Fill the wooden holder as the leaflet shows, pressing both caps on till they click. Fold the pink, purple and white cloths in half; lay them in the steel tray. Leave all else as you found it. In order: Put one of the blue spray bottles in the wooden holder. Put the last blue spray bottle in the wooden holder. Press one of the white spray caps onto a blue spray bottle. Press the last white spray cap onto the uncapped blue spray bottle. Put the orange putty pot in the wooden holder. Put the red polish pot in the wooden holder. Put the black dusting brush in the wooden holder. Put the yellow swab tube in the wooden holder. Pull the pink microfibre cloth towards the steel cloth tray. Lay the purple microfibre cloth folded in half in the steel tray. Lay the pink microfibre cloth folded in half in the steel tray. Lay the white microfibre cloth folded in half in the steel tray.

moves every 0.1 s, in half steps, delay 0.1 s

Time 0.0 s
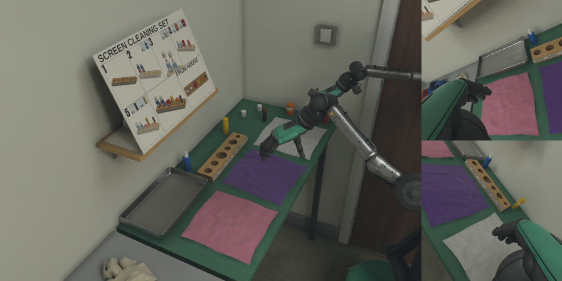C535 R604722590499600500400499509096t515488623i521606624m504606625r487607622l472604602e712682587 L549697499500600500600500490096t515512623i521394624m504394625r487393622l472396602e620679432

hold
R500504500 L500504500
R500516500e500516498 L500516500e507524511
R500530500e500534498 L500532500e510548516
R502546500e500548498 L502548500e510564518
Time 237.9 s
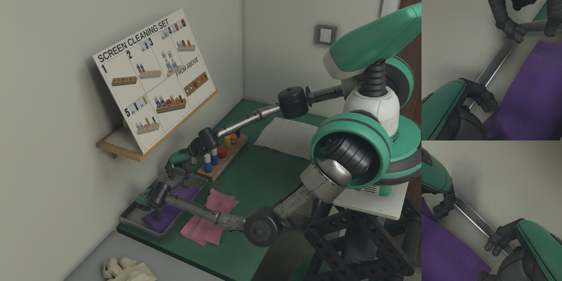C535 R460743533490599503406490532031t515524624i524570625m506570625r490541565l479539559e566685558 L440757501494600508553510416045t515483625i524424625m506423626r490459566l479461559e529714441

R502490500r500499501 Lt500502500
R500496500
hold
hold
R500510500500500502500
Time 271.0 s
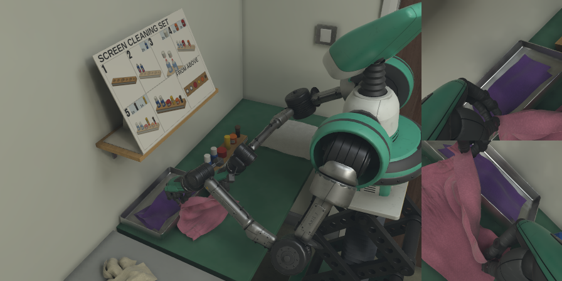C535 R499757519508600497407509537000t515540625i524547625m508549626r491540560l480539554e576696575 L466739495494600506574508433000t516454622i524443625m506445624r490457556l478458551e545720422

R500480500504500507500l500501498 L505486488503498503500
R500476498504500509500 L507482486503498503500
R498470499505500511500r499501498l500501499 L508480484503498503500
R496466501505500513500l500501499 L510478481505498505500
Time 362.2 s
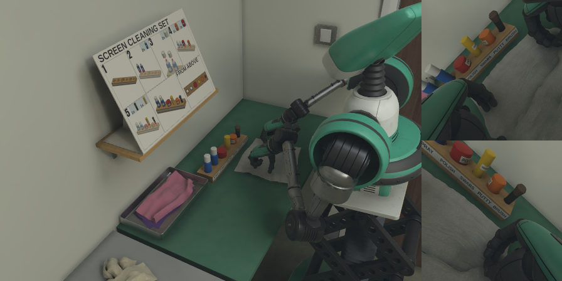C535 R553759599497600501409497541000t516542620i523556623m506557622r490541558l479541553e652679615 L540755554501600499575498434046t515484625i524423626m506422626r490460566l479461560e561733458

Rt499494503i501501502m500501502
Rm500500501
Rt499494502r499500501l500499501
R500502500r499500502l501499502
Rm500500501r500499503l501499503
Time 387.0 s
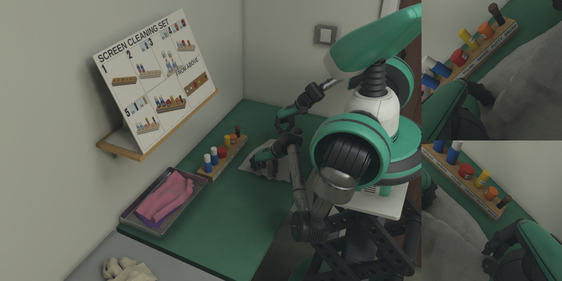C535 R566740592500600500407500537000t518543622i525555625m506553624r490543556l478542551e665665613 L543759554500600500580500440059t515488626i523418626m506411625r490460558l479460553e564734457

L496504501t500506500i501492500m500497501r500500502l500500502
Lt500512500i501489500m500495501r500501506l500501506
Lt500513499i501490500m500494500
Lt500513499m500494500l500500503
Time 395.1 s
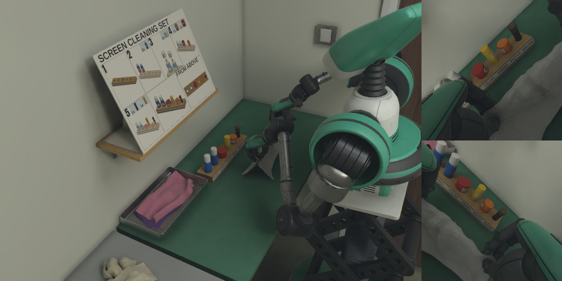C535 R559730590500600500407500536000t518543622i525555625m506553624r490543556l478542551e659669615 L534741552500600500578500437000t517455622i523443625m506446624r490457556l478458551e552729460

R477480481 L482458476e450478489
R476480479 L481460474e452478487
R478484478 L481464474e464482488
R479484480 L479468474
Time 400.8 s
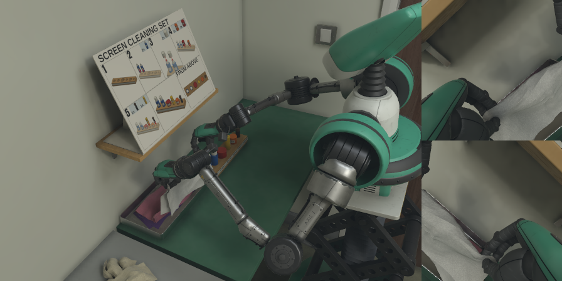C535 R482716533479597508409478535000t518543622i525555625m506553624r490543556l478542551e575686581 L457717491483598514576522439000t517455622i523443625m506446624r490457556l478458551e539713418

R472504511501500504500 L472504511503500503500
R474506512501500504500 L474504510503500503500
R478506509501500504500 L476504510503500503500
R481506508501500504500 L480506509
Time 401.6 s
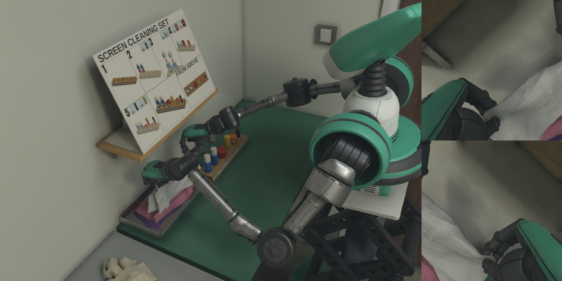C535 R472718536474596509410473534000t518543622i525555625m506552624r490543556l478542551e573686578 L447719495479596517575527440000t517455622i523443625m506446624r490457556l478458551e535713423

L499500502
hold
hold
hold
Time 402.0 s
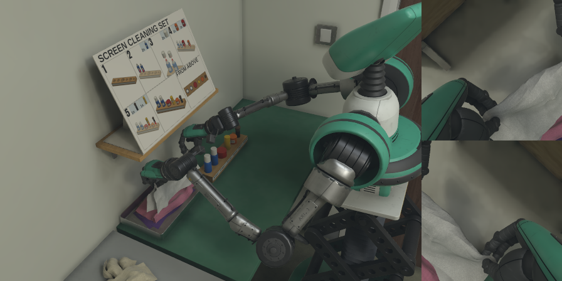C535 R471718537474596510410472534000t518543622i525555625m506552624r490543556l478542551e573685578 L447720495479596517575527440000t517455622i523443625m506446624r490457556l478458551e534713424

hold
R502500501
hold
hold
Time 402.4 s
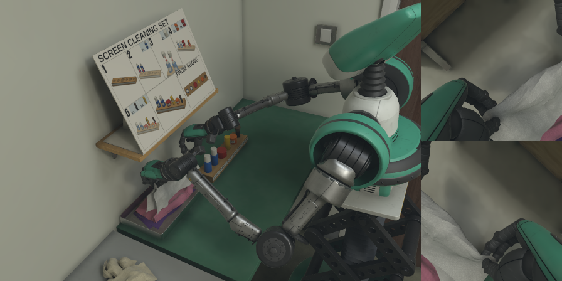C535 R471718537474596510410472534000t518543622i525555625m506552624r490543556l478542551e573685578 L447720495479596517575527440000t517455622i523443625m506446624r490457556l478458551e534713424

R502498500
hold
hold
R502502501 L502500500
R504504501 L506502501
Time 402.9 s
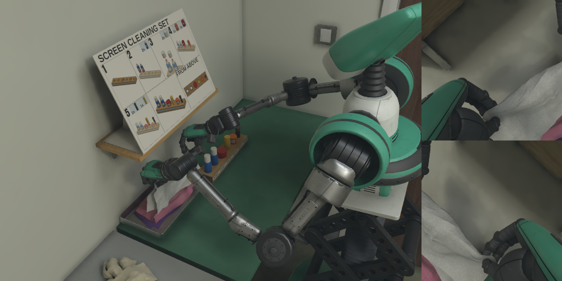C535 R472718537474596510410472534000t518543622i525555625m506552624r490543556l478542551e573685579 L447720495479596517575527440000t517455622i523443625m506446624r490457556l478458551e534713424

R506504501 L508502500
R507504503 L510502500
R507506503 L510504500500500502500
R507508503 L510506500
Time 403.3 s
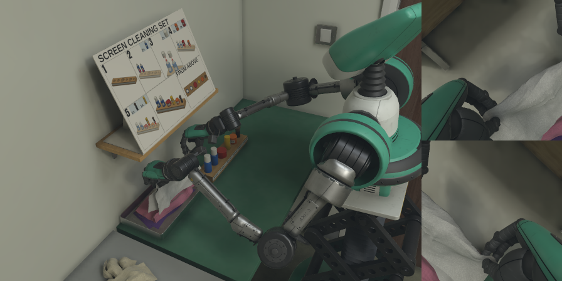C535 R473719537474596510410472534000t518543622i525555625m506552624r490543556l478542551e574686580 L449720495479596517575527440000t517455622i523443625m506446624r490457556l478458551e536714423

R506508501 L510508500
R506510501 L510506500
R504510501502500500500 L508508500
R502512501 L508510498
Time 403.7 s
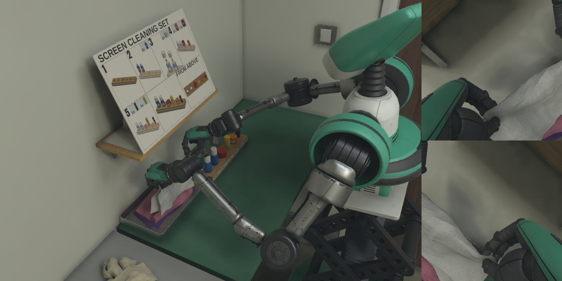C535 R474721538474596510410472534000t518543622i525555625m506552624r490543556l478542551e575687580 L451722495478596517575528440000t517455622i523443625m506446624r490457556l478458551e538715422

R500514498 L506512499
R497514497 L503512497
R495514497 L501514494
R493514496 L498516492
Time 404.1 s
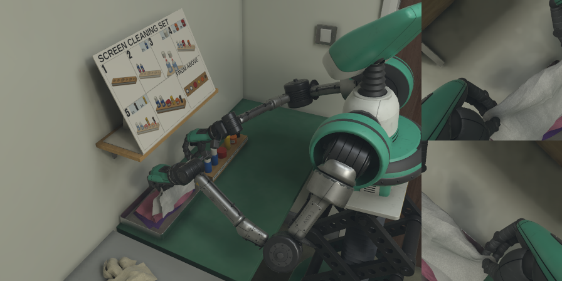C535 R474724537474596510410472534000t518543622i525555625m506552624r490543556l478542551e574688579 L452724495479596517575528440000t517455622i523443625m506446624r490457556l478458551e539716421

R492516494 L496516491
R490516494 L496516491
R490516494 L498516490
R492516494 L496516491
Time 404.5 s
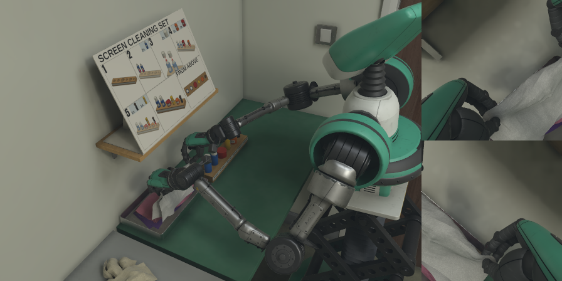C535 R472728536474596510410472534000t518543622i525555625m506552624r490543556l478542551e574690577 L451728493479596517575528440000t517455622i523443625m506446624r490457556l478458551e541717420

R493516496 L496516493
R493514497 L496516493
R493514497 L497514495
R495514495 L497514495
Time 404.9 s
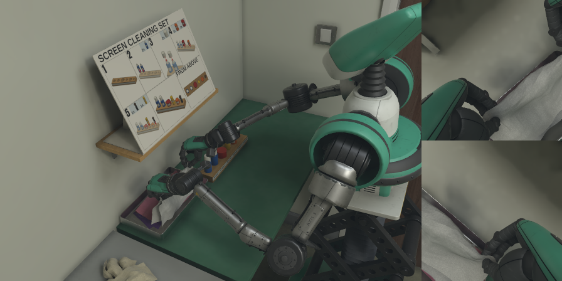C535 R470730535474596510410472534000t518543622i525555625m506552624r490543556l478542551e573690575 L450731492479596517575528440000t517455622i523443625m506446624r490457556l478458551e541717419

R495512495 L499514494
R495510495 L499512494
R495510497 L497510497
R496512499 L497510497
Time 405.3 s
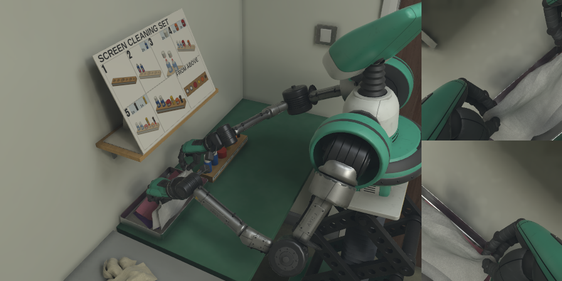C535 R469733534474596510410472534000t518543622i525555625m506552624r490543556l478542551e573691573 L449734490478596517575528440000t517455622i523443625m506446624r490457556l478458551e542717419

R496510499 L498510499
R498508499 L498508499
R497506497 L500506498
R498504499 L500504498
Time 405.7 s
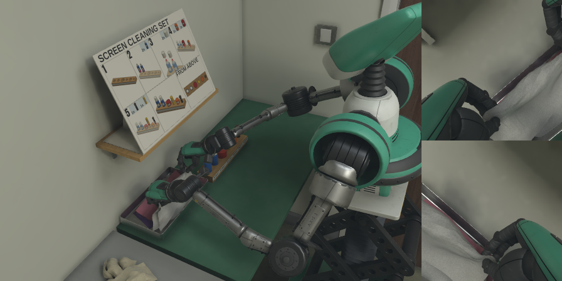C535 R468735534474596510410472534000t518543622i525555625m506552624r490543556l478542551e572692572 L449736490479596517575528440000t517455622i523443625m506446624r490457556l478458551e543717419

hold
R500500500500502500500
hold
hold
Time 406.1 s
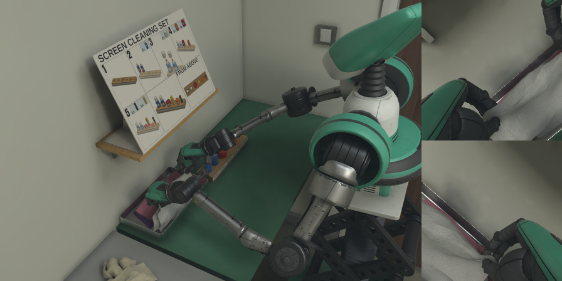C535 R468736534474596510410472534000t518543622i525555625m506552624r490543556l478542551e572692571 L449737490479596517575528440000t517455622i523443625m506446624r490457556l478458551e543717419

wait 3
R500500500 L498500499
R499500496e496492499 L495500497
R497502495e493488497 L493498496
R496502493e493486497 L491498496
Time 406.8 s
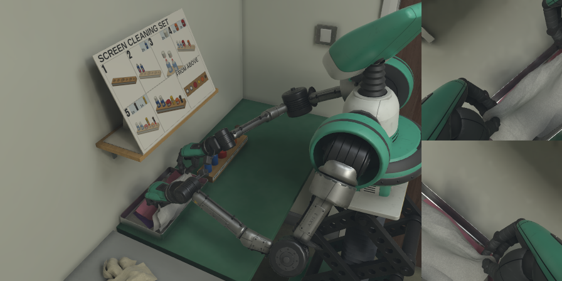C535 R467736533474596510410472535000t518543622i525555625m506552624r490543556l478542551e571691571 L448737489479596517575528440000t517455622i523443625m506446624r490457556l478458551e542717419

R496502493e493488496 L491500496
R496502493e495488495 L489500496
R495504495498498500500 L489500498
R495504495 L487500499
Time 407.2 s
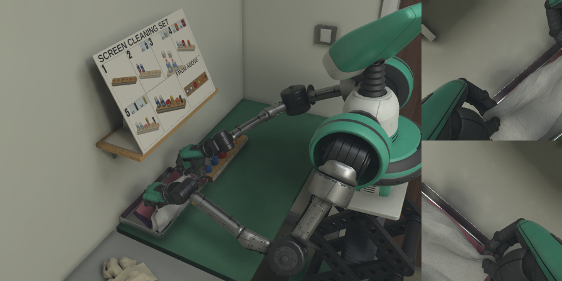C535 R466737532474596510410472534000t518543622i525555625m506552624r490543556l478542551e570689570 L446737489478596517575528440000t517455622i523443625m506446624r490457556l478458551e541717419

R495504497 L488502501
R496504499 L486500503
R494506501 L485502506
R492506500 L483504508
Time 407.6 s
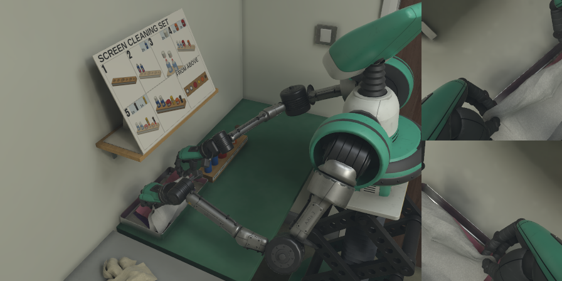C535 R465738532474596510410472534000t518543622i525555625m506552624r490543556l478542551e570689569 L443737489479596517575528440000t517455622i523443625m506446624r490457556l478458551e540716421

R488506503 L481504508
R487508505 L481506508
R487508507 L482506510
R489508505 L482508510
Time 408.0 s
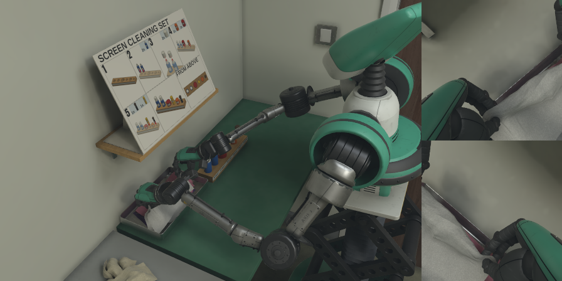C535 R463740532474596509410473534000t518543622i525555625m506552624r490543556l478542551e569689566 L439738490479596517575528440000t517455622i523443625m506446624r490457556l478458551e537716424

R489508507 L482506510
R489508507 L484508510
R491508506 L484510510
R493508504 L486510510
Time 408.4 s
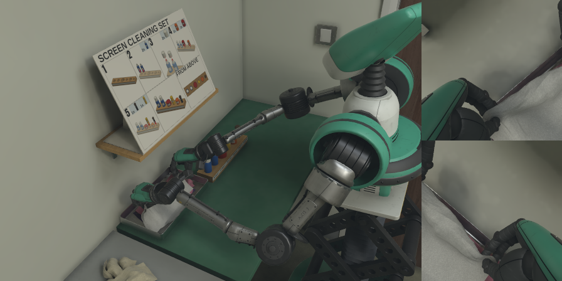C535 R461741533474596510410473534000t518543622i525555625m506552624r490543556l478542551e569689564 L436740492479596517575527440000t517455622i523443625m506446624r490457556l478458551e535715427

R493510504 L485508508
R493510506 L487510507
R493508506 L487510507
R493508504 L490510509
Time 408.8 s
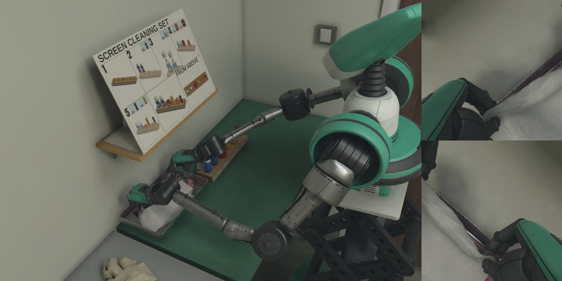C535 R459744535474596509410473534000t518543622i525555625m506552624r490543556l478542551e568690562 L432742494479596517575528440000t517455622i523443625m506446624r490457556l478458551e532715431

R495508503 L489508507
R495506503 L491508506
R495506505 L493508504
R497506503 L493508506
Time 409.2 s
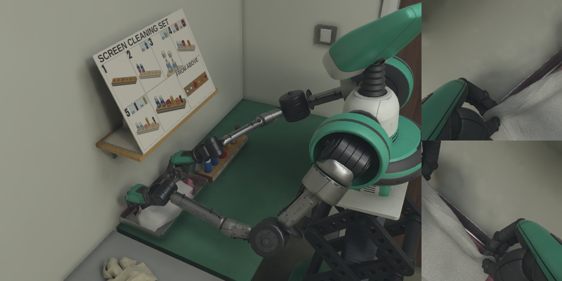C535 R458745535474596509410473534000t518543622i525555625m506552624r490543556l478542551e568690560 L430744495479596517575528440000t517455622i523443625m506446624r490457556l478458551e531714433

R497506503 L493508506
R496504501 L495506505
R499504502 L497506503
R499502502 L496504501
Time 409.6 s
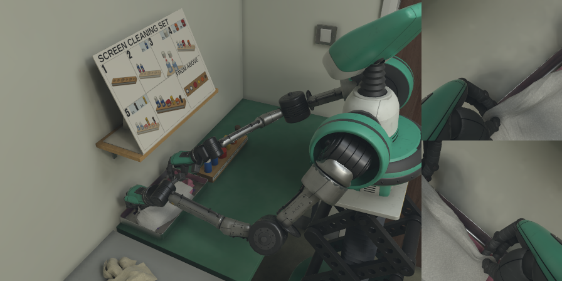C535 R456746536474596509410472534000t518543622i525555625m506552624r490543556l478542551e568690559 L429746497479596517575528440000t517455622i523443625m506446624r490457556l478458551e531714434

L498502500
hold
hold
R504498499 L504498499
R506498499 L506498499
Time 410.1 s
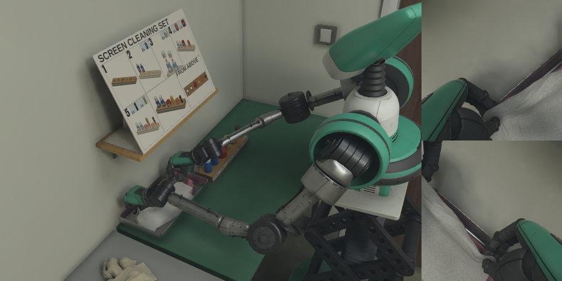C535 R456747536474596509410472534000t518543622i525555625m506552624r490543556l478542551e568690559 L429747497478596517575528440000t517455622i523443625m506446624r490457556l478458551e531714435

R508498500 L508498498
R510496500 L510496498
R512496497 L512496499
R514496497 L514496499
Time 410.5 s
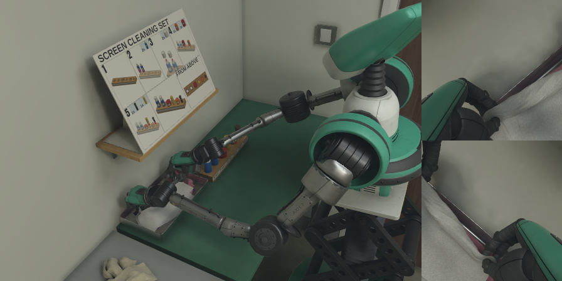C535 R458746536474596509410472534000t518543622i525555625m506552624r490543556l478542551e568691561 L430746496478596517575528440000t517455622i523443625m506446624r490457556l478458551e531715434

R516496496500502498500 L516496498500502500500
R516496496 L516496496
R516496496 L514496497
R516496496 L514498497
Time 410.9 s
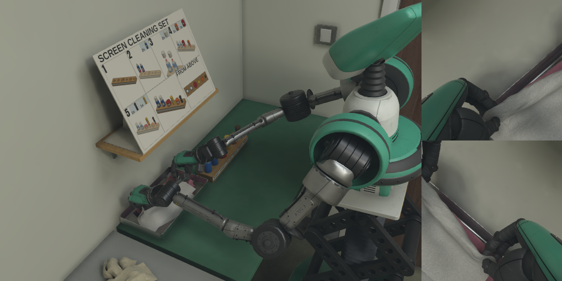C535 R461745535475596510410473535000t518543622i525555625m506552624r490543556l478542551e570692564 L433746496478596517575528439000t517455622i523443625m506446624r490457556l478458551e534716431

R516498496e504496516 L514498497
R514498497 L514496497
R511498495 L513498495
R510498498 L511498495
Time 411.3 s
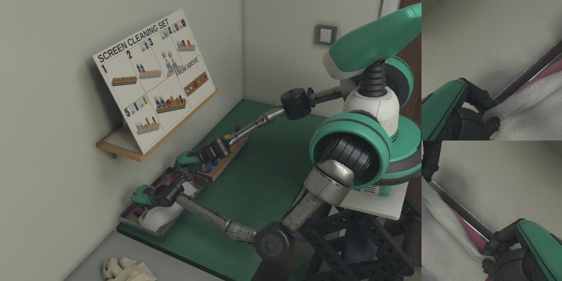C535 R464745534475596509410473535000t518543622i525555625m506552624r490543556l478542551e570691567 L436745495478596517575528439000t517455622i523443625m506446624r490457556l478458551e535717429

R510498498 L510500498
R508498498 L508500498
hold
hold
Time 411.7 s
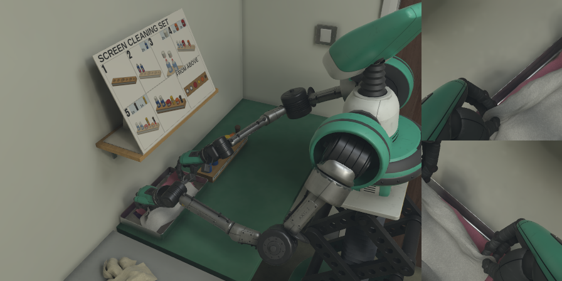C535 R466745534475596509410473535000t518543622i525555625m506552624r490543556l478542551e571692568 L438745495479596517575528439000t517455622i523443625m506446624r490457556l478458551e536717428

hold
R500492500 L500492500
R502482500 L500484500
R502476500 L500476500
R502472500 L502472500
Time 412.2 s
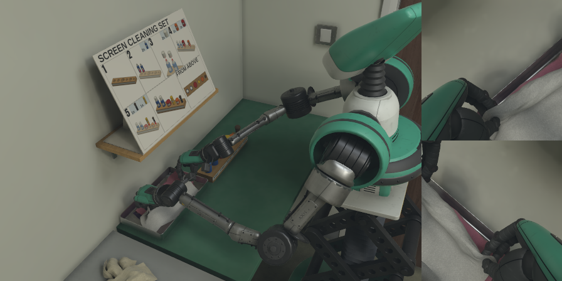C535 R466743534475596509410473535000t518543622i525555625m506552624r490543556l478542551e571691569 L438743495479596517574528439000t517455622i523443625m506446624r490457556l478458551e536716428

R502470500 L503468497498498499500
R504468499 L505468497
R505464497 L505466497
R505460497 L507462496
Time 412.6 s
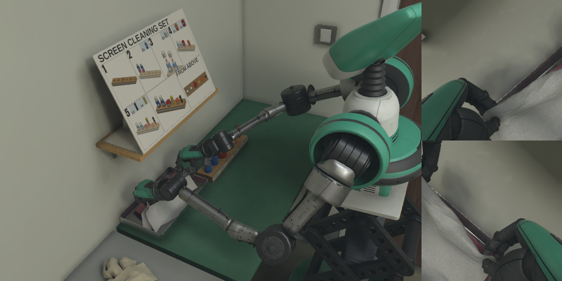C535 R467737534475596510410473535000t518543622i525555625m506552624r490543556l478542551e571689571 L439737494479596516575527440000t517455622i523443625m506446624r490457556l478458551e535715427

R505456497501498498500 L507458496500500498500
R508454498e495476512 L509454496
R509448496499500496500e497474513 L513450493497500497500
R513444495e496476511 L519448492
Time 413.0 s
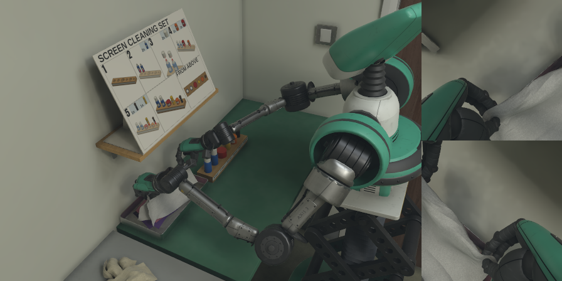C535 R468728533476597510410474534000t518543622i525555625m506552624r490543556l478542551e570685573 L440728493480597516575526440000t517455622i523443625m506446624r490457556l478458551e533713425

R517446492497500497500e498480511 L522450491497500497500
R520456491497500495500e498482511 L526456488497500497500
R528470487498500492500 L533468484497500495500
R536482485497500488500 L539482483494500493500
